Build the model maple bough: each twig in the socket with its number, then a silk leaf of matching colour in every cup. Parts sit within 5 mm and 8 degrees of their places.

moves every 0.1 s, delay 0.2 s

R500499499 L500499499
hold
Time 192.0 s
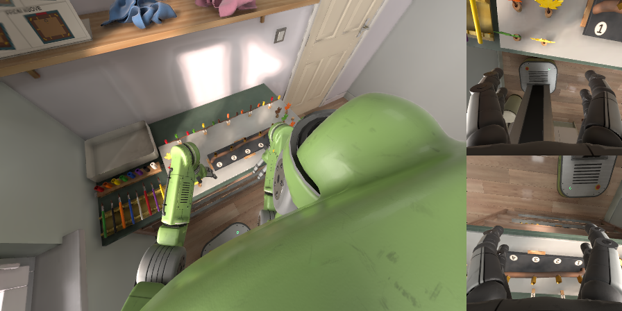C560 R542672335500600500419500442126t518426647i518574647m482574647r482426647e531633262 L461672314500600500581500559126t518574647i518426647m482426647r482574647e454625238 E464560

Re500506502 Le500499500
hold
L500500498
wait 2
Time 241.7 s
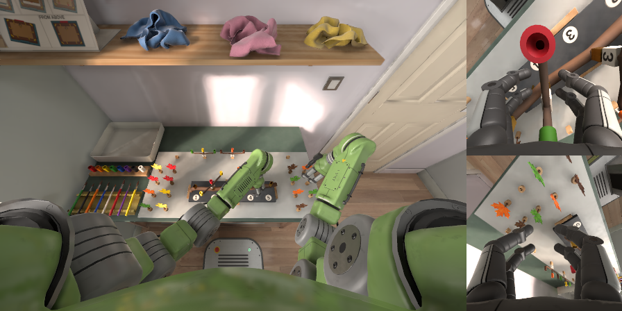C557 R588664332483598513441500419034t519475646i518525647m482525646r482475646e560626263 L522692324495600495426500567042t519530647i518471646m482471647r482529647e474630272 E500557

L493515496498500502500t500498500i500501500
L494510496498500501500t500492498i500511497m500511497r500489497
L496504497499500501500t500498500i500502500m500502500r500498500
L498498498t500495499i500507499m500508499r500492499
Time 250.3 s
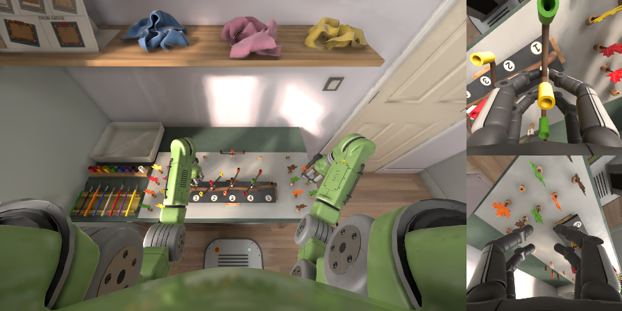C557 R588664332483598513441500419034t519475646i518525647m482525646r482475646e560627262 L450683332497600494415500553006t519510646i518488646m482495645r482504645e450630259 E500557

hold
L500499498
L500499498
hold
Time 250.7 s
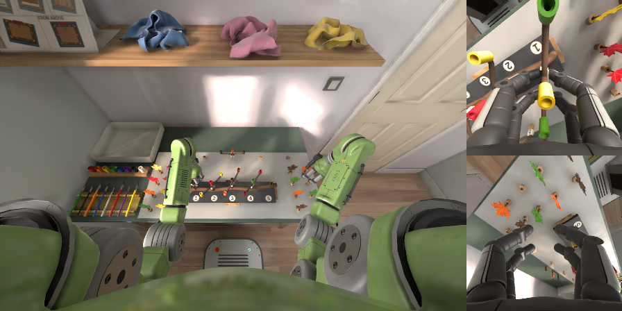C557 R588664331483598513441500419034t519475646i518525647m482525646r482475646e559627261 L450683331496600494415500553006t519510646i518488646m482495645r482504645e450630258 E500557

L500500499
hold
hold
Lt500473484i500539474
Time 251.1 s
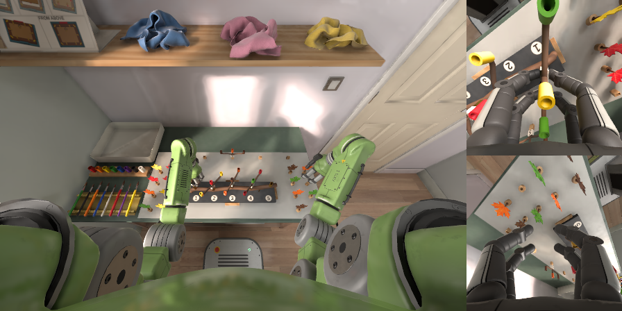C557 R588664332483598513441500419034t519475646i518525647m482525646r482475646e559627261 L451683331496600494415500553006t519510646i518488646m482495645r482504645e450630258 E500557

L500501499501500501500
L499506499502500502500
L499509499502500502500
L499508499
L499507499
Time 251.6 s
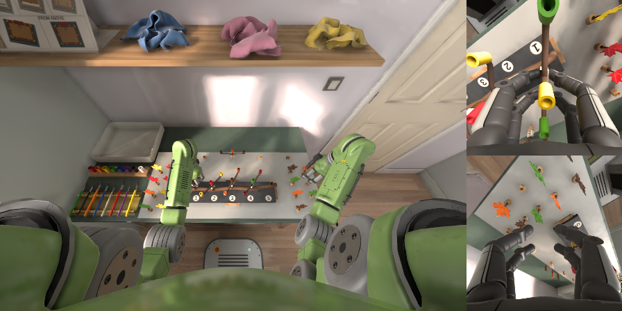C557 R588664332483598513441500419034t519475646i518525647m482525646r482475646e559627261 L451685331495600496415498553006t519510646i518488646m482495645r482504645e450631258 E500557

L500507499
L500508499
L500508498
L500507497
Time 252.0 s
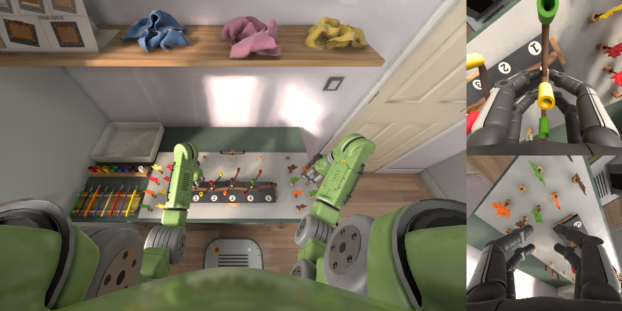C557 R588664332483598513441500419034t519475646i518525647m482525646r482475646e559627261 L451688331494600496415497553006t519510646i518488646m482495645r482504645e450632257 E500557

hold
hold
hold
L500502498t500486493i500522489m500519489r500481489
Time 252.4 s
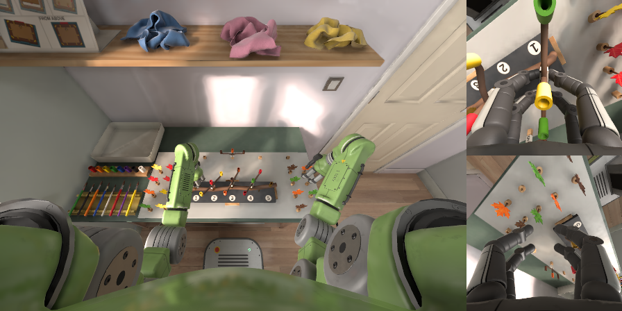C557 R588664332483598513441500419034t519475646i518525647m482525646r482475646e559627262 L450689332494600497415497553006t519510646i518488646m482495645r482504645e450633258 E500557

L500500498500500500500t500501500i500501500m500501500r500499500
L500499498i500499500m500499500r500501500
Lt500501500i500499500m500499500r500501500
L499502498t500501499i500499499m500499499r500501499
